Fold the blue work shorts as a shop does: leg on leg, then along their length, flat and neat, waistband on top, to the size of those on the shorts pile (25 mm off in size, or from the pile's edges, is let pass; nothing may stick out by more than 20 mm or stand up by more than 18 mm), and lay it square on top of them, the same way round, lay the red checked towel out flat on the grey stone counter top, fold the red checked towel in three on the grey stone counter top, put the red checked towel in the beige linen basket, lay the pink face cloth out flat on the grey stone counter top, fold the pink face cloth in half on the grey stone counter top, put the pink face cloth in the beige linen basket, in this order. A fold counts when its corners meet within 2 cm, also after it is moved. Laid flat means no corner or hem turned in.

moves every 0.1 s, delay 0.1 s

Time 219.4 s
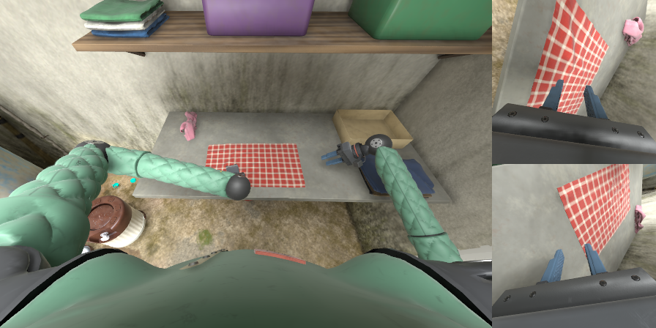C555 R596663371432572516430431518040e650646239 L484661354483571569483429569040e370609338 E500555

R471499515500496498500e499497533
R471499515500496498500e499497532
R471499515499497498500e498496534
R470499515500496497500e498494535
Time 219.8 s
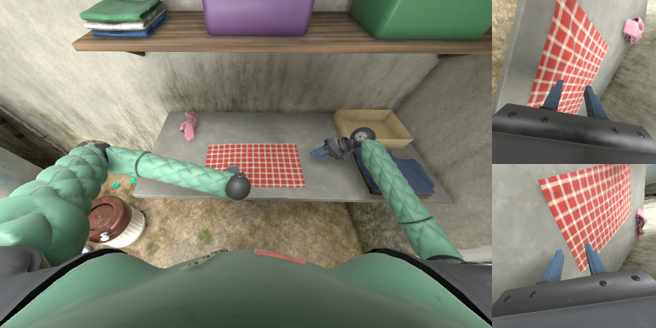C555 R584663378434574512428433515040e651644251 L484661353483571569483429569040e370609338 E500555

R472499514500496496500e498493534
R473499513500496496500e498492535
R473499513500496496500e499490536
R474499512500497495500e498489535
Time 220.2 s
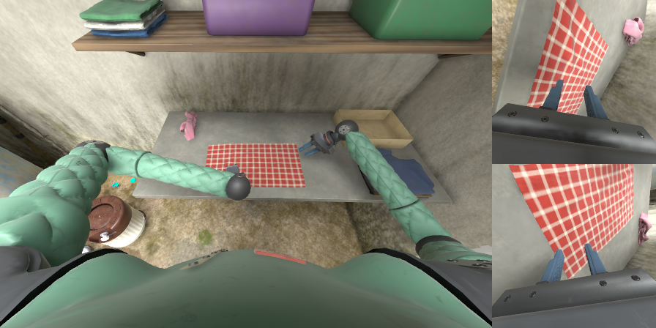C555 R572664385437577507423437511040e651641265 L484661353483571569483429569040e370609338 E500555

R476499511500497495500e498487534
R478500511500497495500e498486534
R480501510500497494500e497486534
R481501510500497494500e497485533
